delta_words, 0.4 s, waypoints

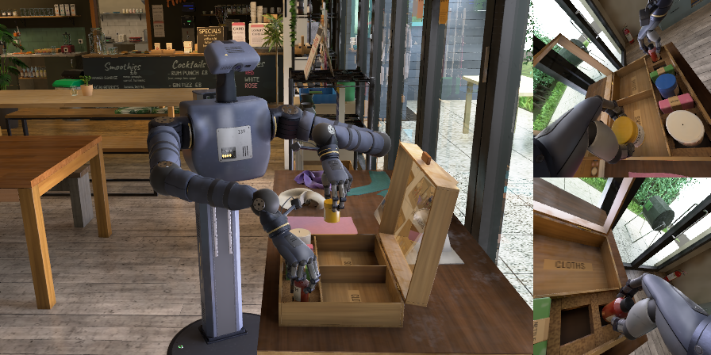R 76 647 1182, 0 100 -1, 74 -1 -68, 31, tips 15 24 124, 23 70 125, 6 70 125, -10 43 56, -22 42 51. L 191 559 1513, 0 100 0, -32 0 95, 43, tips 15 -18 124, 24 -76 125, 7 -75 125, -10 -43 56, -22 -42 51. Base. Camera 743, 0 30 95, 100 2 0

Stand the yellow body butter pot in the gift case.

R left 1 down 16 near 1 tipaway 0 close 15t501513497i499493498m500495499r500500500l500500500 L near 1 close 15t501486498i500508499m500506499r500500500l500500500 B500500500
